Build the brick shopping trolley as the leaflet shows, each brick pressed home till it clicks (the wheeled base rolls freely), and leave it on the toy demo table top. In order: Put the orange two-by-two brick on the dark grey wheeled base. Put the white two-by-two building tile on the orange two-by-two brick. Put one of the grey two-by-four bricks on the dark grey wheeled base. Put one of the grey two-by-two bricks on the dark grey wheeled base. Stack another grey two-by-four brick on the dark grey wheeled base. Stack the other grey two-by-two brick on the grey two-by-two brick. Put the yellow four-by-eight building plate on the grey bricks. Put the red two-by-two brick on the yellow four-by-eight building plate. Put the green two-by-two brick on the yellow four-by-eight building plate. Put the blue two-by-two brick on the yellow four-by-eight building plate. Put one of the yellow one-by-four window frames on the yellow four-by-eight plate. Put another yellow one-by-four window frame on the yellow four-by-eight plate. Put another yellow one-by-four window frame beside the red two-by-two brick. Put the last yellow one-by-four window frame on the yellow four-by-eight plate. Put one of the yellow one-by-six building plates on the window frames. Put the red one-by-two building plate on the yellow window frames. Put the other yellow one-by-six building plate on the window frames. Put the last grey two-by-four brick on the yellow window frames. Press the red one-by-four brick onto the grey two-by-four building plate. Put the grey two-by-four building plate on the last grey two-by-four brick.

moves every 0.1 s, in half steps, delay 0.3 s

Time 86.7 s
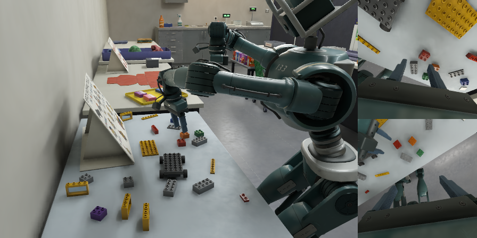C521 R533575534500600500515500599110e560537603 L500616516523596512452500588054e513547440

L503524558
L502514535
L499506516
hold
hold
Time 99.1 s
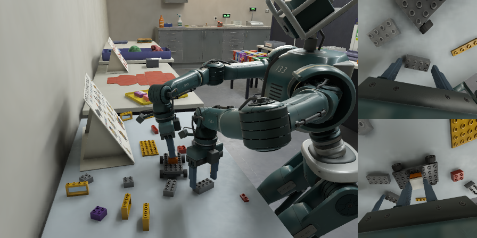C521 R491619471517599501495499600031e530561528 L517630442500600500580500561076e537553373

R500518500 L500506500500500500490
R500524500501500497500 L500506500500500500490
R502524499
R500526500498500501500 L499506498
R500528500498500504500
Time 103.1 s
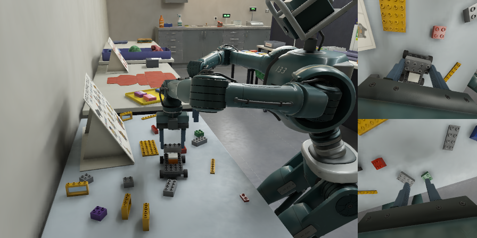C521 R514613537500600500495500600041e553554601 L491621483500600500600500505062e514549413

hold
hold
hold
hold
hold
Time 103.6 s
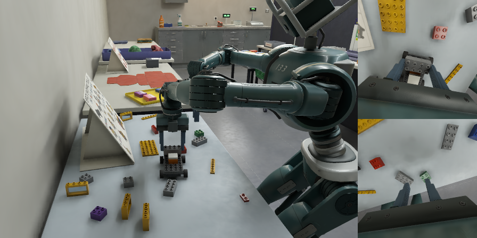C521 R514613538500600500495500600041e554554602 L491622483500600500600500506062e514548413

L500504500501500502500
L500510500
L502512499501502502500
L500510500
L503506501500500500500
L503504501
L502514499
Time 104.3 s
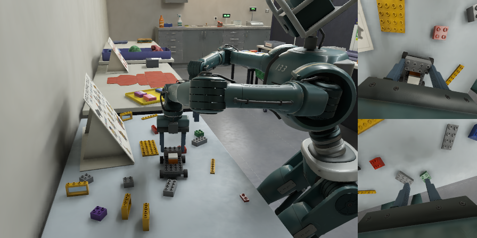C521 R514613538500600500495500600041e554554602 L492624483499600501600501505062e514549413

L500522500
L499532498497500499500
L501538497494500499500
L500542493497500499500
L499544491503500501500
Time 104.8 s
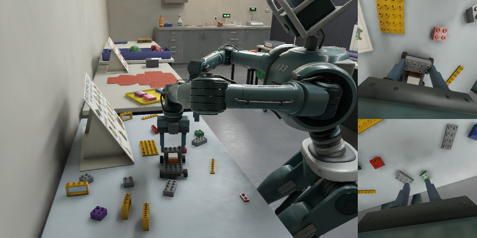C521 R515612538500600500495500600041e554554602 L492624483499600502600501505062e514550413

L499544491500500500500
L500544493496500501500
hold
hold
hold
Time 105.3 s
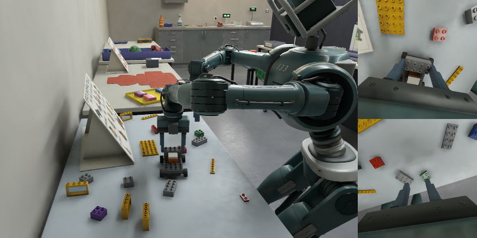C521 R515613537500600500495500600041e554554602 L492624484499600502600501505062e514550413

hold
hold
hold
hold
L499544491497500499500
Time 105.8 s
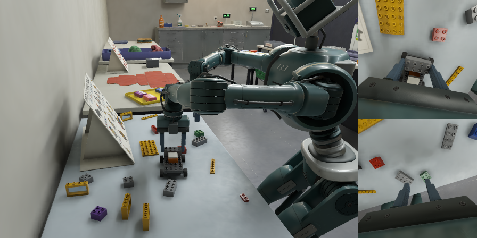C521 R515613538500600500495500600041e554554602 L492624484499600502600501505062e514550414

hold
L500536490
L500522490
L500512493
L499502496
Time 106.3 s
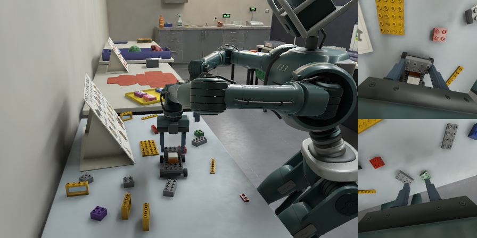C521 R515612538500600500495500600041e554554602 L492624484499600502600501505062e514550414

L501496497
L500492500
L498494501
hold
L498504501
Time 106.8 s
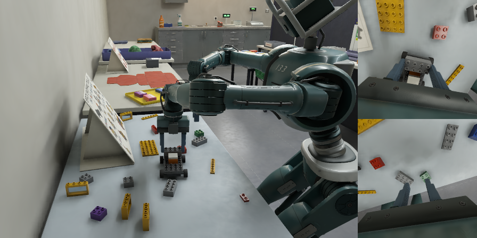C521 R514613538500600500495500600041e554554602 L492624483499600500600501505062e514550413

L500508500
L502508499
L503506501
L501510502
L500520500e499500503
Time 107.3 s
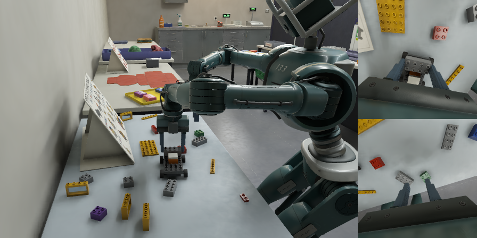C521 R514613538500600500495500600041e554554602 L492624483499600500600501505062e514550413

L501528497e497506509
L499536496494500499500
L499540496497500499500
L497542492503500501500
hold
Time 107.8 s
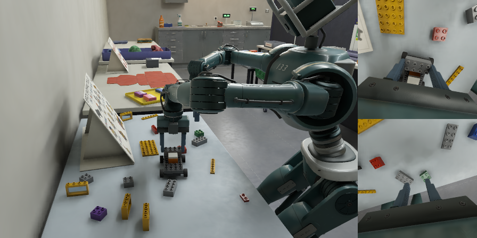C521 R515612538500600500495500600041e554554602 L492624484499600501600501505062e514549413

L499544491497500499500
hold
L500544493496498501500
hold
L499544491497500499500
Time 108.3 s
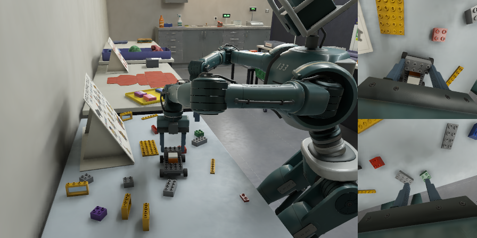C521 R515612538500600500495500600041e554554602 L492624484499600502600501505062e514550413

hold
hold
hold
hold
L499530491
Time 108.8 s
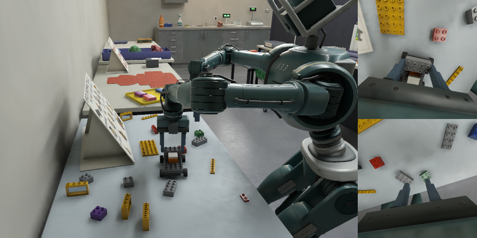C521 R515612538500600500495500600041e554554602 L492624484499600502600501505062e513550414

L500518493
L500508493
L499500496
L499494498
L500490500
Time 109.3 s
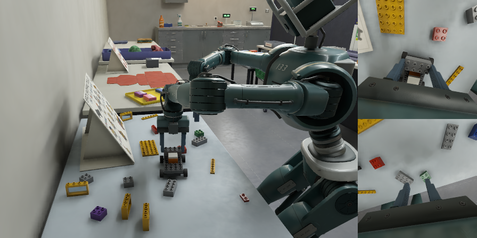C521 R514613538500600500495500600041e554554602 L492624483499600501600501505062e514550413

L500492500
hold
hold
hold
hold
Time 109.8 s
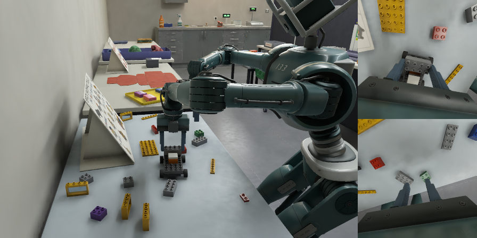C521 R514612538500600500495500600041e554554602 L492623483499600501600501505062e514549413

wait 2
L500504500
L499506503
L499508503
L500508500
L502506499
L503506501
L503514501
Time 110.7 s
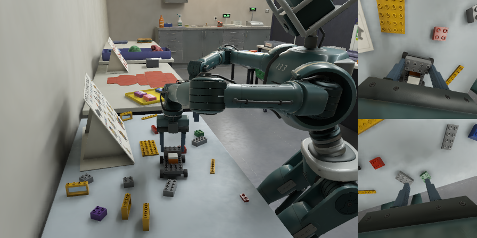C521 R514613538500600500495500600041e554554602 L492624483499600501600501505062e514549413

L500522500
L501530497497500499500
L501536497494500499500
L499536496499500498500
L498536494504500499500
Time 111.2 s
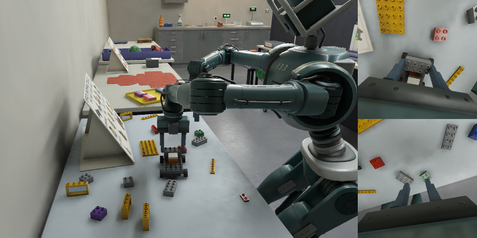C521 R515612538500600500495500600041e554554602 L492625484499600501600501505062e514550413

L500536493502500499500
L501536494498500501500
L501536494497500499500
L500536493
hold
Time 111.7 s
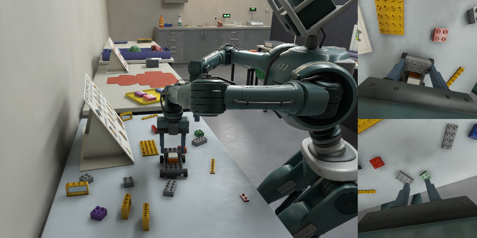C521 R515612538500600500495500600041e554554602 L492625484499600502600501505062e513551414

hold
L501526494
L501516497500500500500e499500503
L500508500
L500502500500500500510
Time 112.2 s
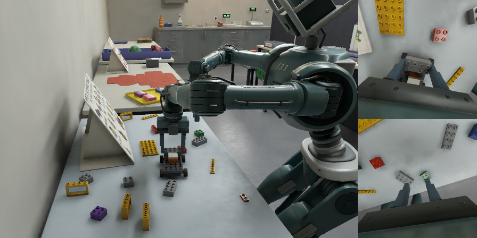C521 R515613538500600500495500600041e554554602 L492625484499600502600501505062e513551414

hold
hold
L500500500
L500496500
L500484500
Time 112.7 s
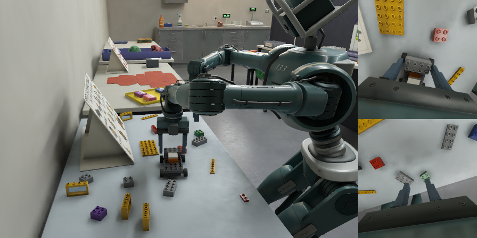C521 R514613538500600500495500600041e554554602 L492626484499600502600501505072e513550414

L499470498
L488460489497498499500
L475460474494498499500
L453470452487494499500
L435484433480488499482e501488504
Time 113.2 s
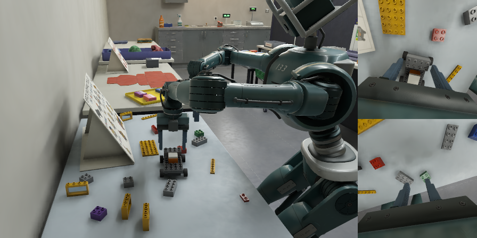C521 R514613538500600500495500600041e554554602 L491621484499600501600501505072e514549413

L426494424476486497500e500492510
L423500419475486495500e496496519
L424510421475486495500
L425518423475486495500
L434530431478488496500
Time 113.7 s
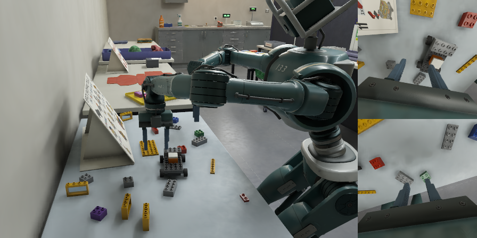C521 R514613538500600500495500600041e554554602 L476615468502599486599500514055e514545413

L444538444483490497500
L465538463490494500500
L481532484496498501500
L493518493
L499508498
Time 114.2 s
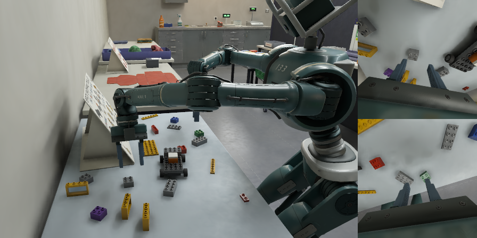C521 R514613538500600500495500600041e554554602 L458622450509594468597499525054e512551422

hold
hold
hold
L498516497
L495532493500500500487
L495540496
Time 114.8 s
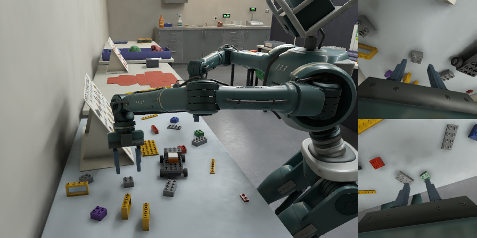C521 R514613538500600500495500600041e554554602 L457626448509594467597500525054e512554424

L497536499
L500522500
hold
L500500500
L500500500500500500460
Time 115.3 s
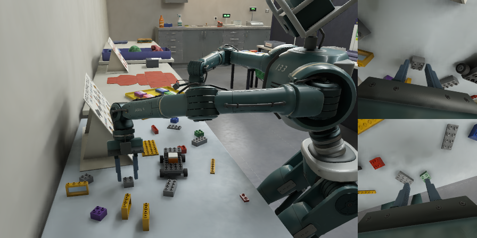C521 R514613538500600500495500600041e554554602 L456633447509594467597500525041e512559426

hold
hold
hold
hold
hold
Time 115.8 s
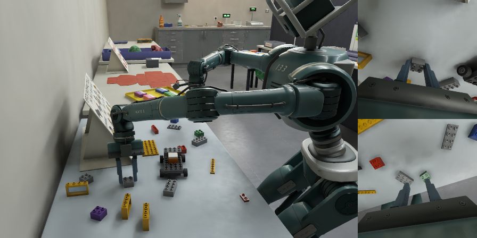C521 R514613538500600500495500600041e554554602 L456634447509594467597500525035e512560425

R500498493502498499500 L503490501
R501500484502490496514e491498494 L510478500500502500500e501476487
R503512476503472486500 L528472498500504500500
R506526469504454478500 L552470498500506500500
R508534466508444473500 L574464498500510500500
R508536466510442472500 L588458501500514500500
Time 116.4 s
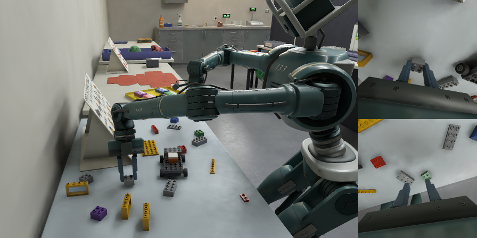C521 R514613536501600501492500600041e552554600 L457632447508594467597500524030e512557424

R505532468512444475500 L592462514499516498500e517456454
R504532471514448478500 L591470530499516498500
R503526479510466486500 L581486544499516498500
R501522487505484494500 L567502551499512498500
R499514496502494499500 L547510548499508498500
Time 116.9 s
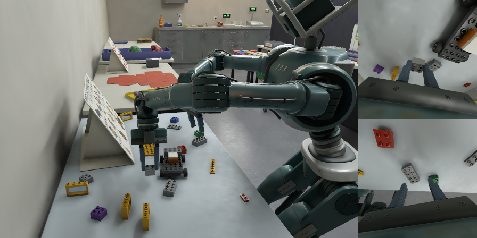C521 R516621527522597514446500584055e540558585 L477622449504594467599501514030e515546408

L527510532
L513506515
hold
hold
hold
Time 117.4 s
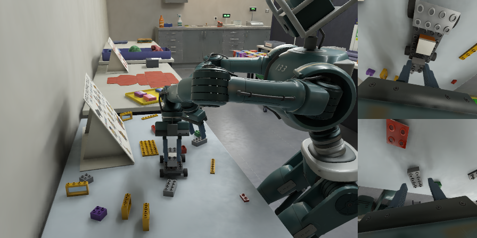C521 R516626524525594523432500573055e536561577 L492621460501594465600500504030e515544411

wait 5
R506512501 L500508500
R508524502500498500487 L500516500500498500500
R506532501 L500516500
R502528499500500500460 L501512502
R500518500500500500460
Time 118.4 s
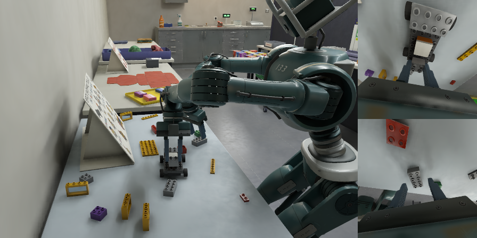C521 R517626524525594523432500574055e536561578 L493622460502594466600500505030e515545412

L503504501
L502510499
L499518498
L501524497499500498500
L499524496
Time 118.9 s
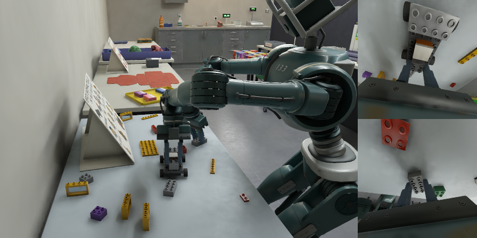C521 R517631524525594524432500573030e536564577 L493625460502594466600500505030e514546412

L499526496503500501500
L498526494506500501500e502506489
Le501504494
L499526496500500500500
hold
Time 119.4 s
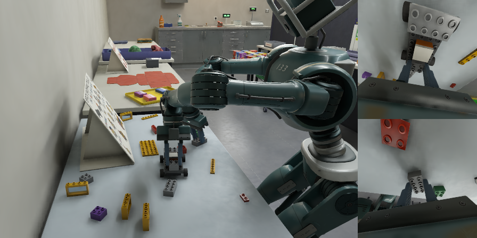C521 R518631524525594524432500573030e536564577 L493625460502594466600500505030e514547412

hold
hold
hold
L499518496
L499512498
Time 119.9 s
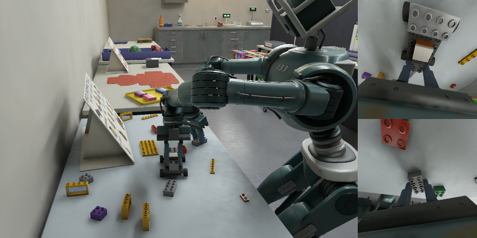C521 R518631524525594524432500573030e536564577 L493626460502594466600500505030e514546412

L500506500
L500500500500500500510
hold
hold
L498500501
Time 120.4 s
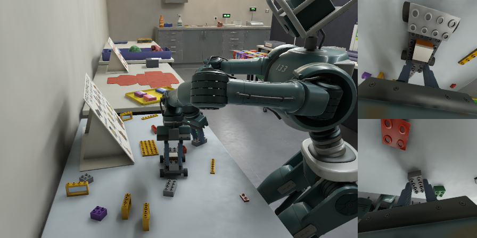C521 R518631524525594524432500573030e536564577 L493626460502594466600500505030e514546412

R501504502 L498498501
R500492500 L500484500
R498478497500502500500 L499468498
R488464482500508500500 L492446488508500502500
R475458464500518500500 L483432475517500500500
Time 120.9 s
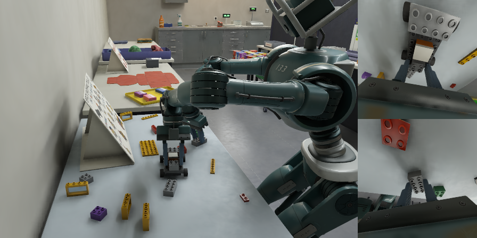C521 R518631524525594524432500573030e536564577 L493625460502594466600500505040e514546412

R461462439500530500500 L469426458527500501500
R450470423500540500500 L459428448534500501500e544480409
R445476416500546500500 L457432445534500501500
R442476416500548500500 L462436451530500501500
R444474417501546502500 L473454465518500502500
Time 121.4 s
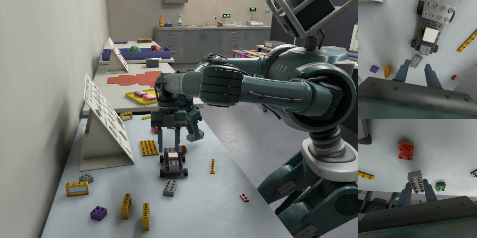C521 R511622515529594519445500584030e533561571 L488609454501598481600500505040e519541401

R445472419501544502500 L484470477508500502500
R449478426499538503500 L492484488
R455486438498528501500
R469500458498516501500
R484512477
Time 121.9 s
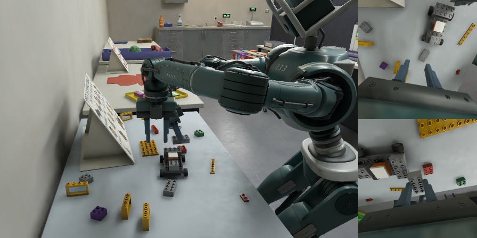C521 R496615492534594506485499599030e528559547 L480595444500600500600500505040e528539386

R494514492
hold
hold
hold
hold
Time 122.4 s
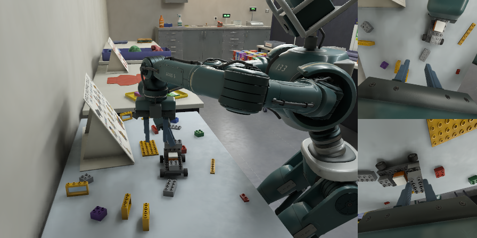C521 R491615484534594502495500600030e529560532 L480595444500600500600500506040e528539386

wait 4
R497506499503500501500
R496510501
R497512499
R498510501
R500506500
R503506501501500502500
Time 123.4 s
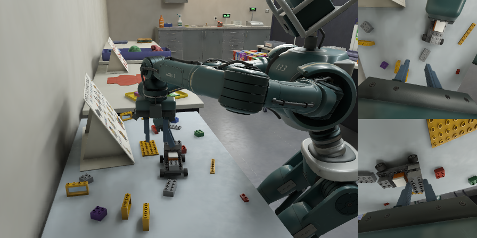C521 R490616484534594503495499600030e529560531 L480595444500600500600500506040e528539386

R503514501
R503524501
R503530501
R503536501
R503534501501500502500
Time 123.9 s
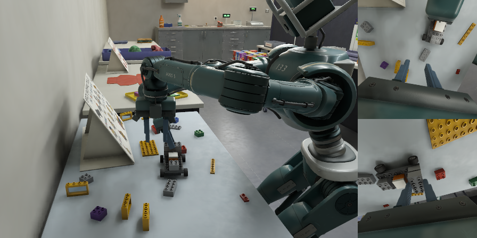C521 R490618485533594503495499600030e529561531 L480595444500600500600500506040e528539386

R503536501502500506500
hold
R503536501502500503500
R503536501501500502500
hold
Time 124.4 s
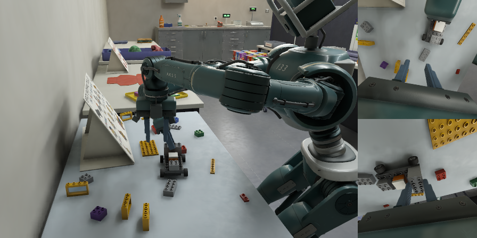C521 R490619484533594502495499600030e529561531 L480595444499600500600501506040e528539386

hold
hold
hold
hold
hold
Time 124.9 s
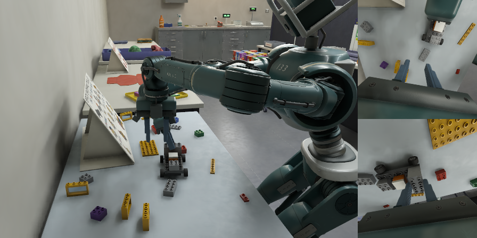C521 R490619484533594502495499600030e529561531 L481595444499600500600501506040e528539386

hold
R502524503
R501514502
R500506500
R500500500500500500510
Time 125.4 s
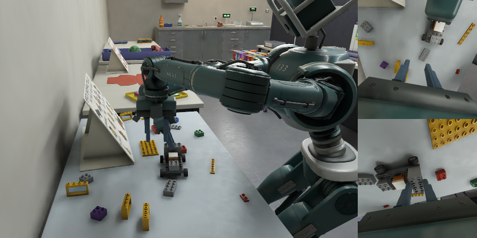C521 R490619484532595502495499600030e529561532 L481595444499600500600501506040e528539386

hold
hold
hold
R500498500
R500486500
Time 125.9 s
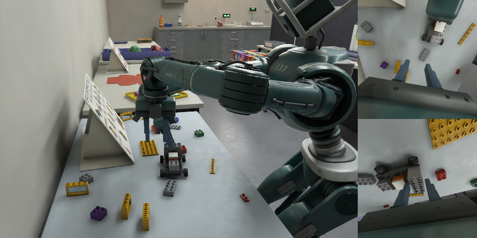C521 R490619484533595502495500600040e529561532 L480595444500600500600500506040e528539386

R499472503
R497456514
R495448528
R493460553501500504500
R489478580500500510500
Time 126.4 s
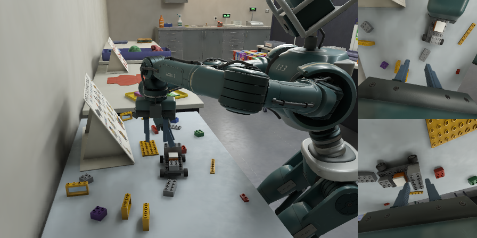C521 R490615485532595502495499600040e529560533 L480595444500600500600500506040e528539386

R485494598499500513500
R485506602499500513500
R484514603499500513500e517496595
R484516603499500513500e522496589
R484516603500500514500e526500584
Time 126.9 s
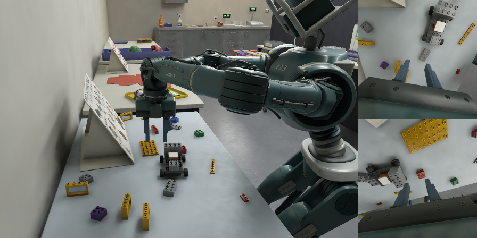C521 R487607504525597502495499600040e528554551 L480595444500600500600500506040e528539386

R485514602500500514500e530500579
R484512603497500514500
R484510603497500514500
R484510603500500514500
R484508601499500513500
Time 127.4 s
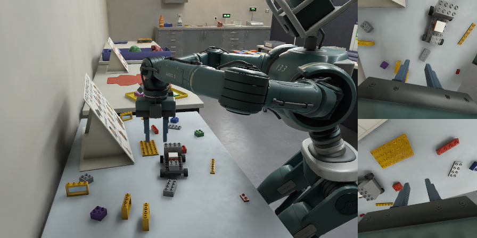C521 R483611532512599501495499600040e535554575 L480595444500600500600500506040e528539386

R486506592500500510500
R489504583500500507500
R492502559
R494500538
R497500517
